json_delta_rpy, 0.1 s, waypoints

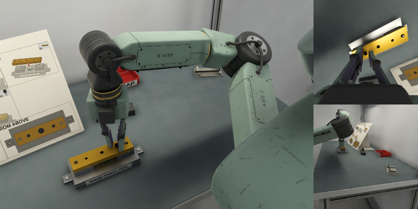R 571 116 74, 0 0 -100, 58 81 0, 16. Base. Camera 113 305 587, 63 -44 -64, -58 -81 -2

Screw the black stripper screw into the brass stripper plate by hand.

{"arm": {"position": {"x": 0.5, "y": 0.2, "z": -1.3}, "rotation": {"roll": 0.0, "pitch": 0.0, "yaw": 27.5}}, "base": {"forward": -0.3, "left": -0.1, "turn_left": 0.0}}
